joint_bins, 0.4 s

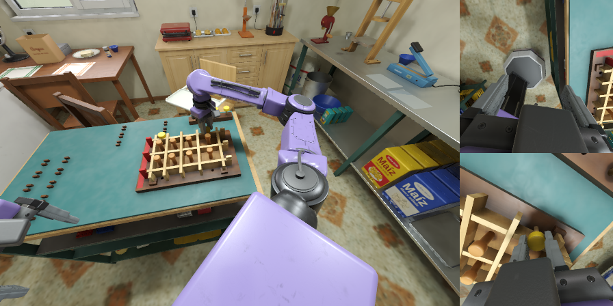R joints 78 74 109 100 -51 -121 69, 490 -401 92, 1 0 -100, -4 -100 0, 30. L joints 159 33 52 117 -9 -95 115, 369 112 250, 0 0 -100, 48 -88 0, 94. Torso joints 671. Base. Head -52 52. Camera 95 -59 561, 38 -49 -78, -79 -61 0

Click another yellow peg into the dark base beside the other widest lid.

130 128 127 129 130 125 130 113 129 129 128 129 128 128 128 255 128 128 128 128 128 128
